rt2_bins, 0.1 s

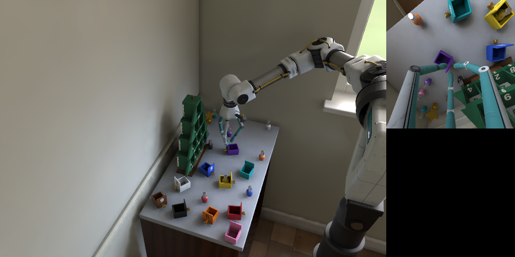R 510 -381 859, -1 1 -100, 87 49 0, 21, tips 0 -16 200, 14 8 200, -15 9 200. Base. Camera 210 758 1912, 29 -71 -64, -93 -37 -1

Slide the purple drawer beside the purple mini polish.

0 128 128 128 128 128 128 225 128 128 128 128 128 128 128 128 128 128 128 128
